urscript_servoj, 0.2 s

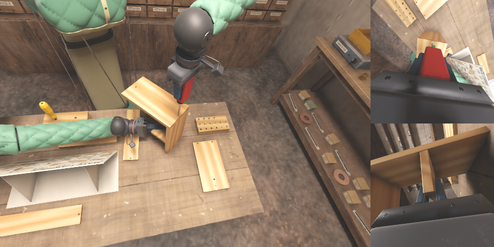R joints 52 38 -107 107 -81 -39 43, 613 55 118, 59 81 0, 0 1 -100, 16. L joints 101 39 -103 117 95 -82 -87, 663 86 424, -1 1 -100, 28 -96 -1, 42. Torso joints 890. Base. Camera 950 -182 868, -35 39 -85, 58 80 13
servoj([0.9124, 0.6668, -1.8751, 1.8720, -1.4161, -0.6846, 0.7591]) # right
rq_move(219) # right
servoj([1.7541, 0.6807, -1.7938, 2.0398, 1.6554, -1.4239, -1.5240]) # left
rq_move(158) # left
set_torso([0.890])
set_base([0.000, 0.000, 0.0000])

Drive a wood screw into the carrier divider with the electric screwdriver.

servoj([0.9127, 0.6694, -1.8752, 1.8716, -1.4197, -0.6827, 0.7761]) # right
rq_move(255) # right
servoj([1.7362, 0.6843, -1.8026, 2.0416, 1.6342, -1.4022, -1.5409]) # left
rq_move(181) # left
set_torso([0.889])
set_base([0.000, 0.000, 0.0002])
